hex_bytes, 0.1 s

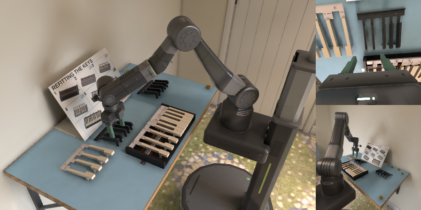R -172 898 936, 12 99 -5, 45 -1 89, 72. Base. Camera 1004, 1 63 78, 100 -1 0

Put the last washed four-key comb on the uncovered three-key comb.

8B86DF7E48067E57FB595800800800
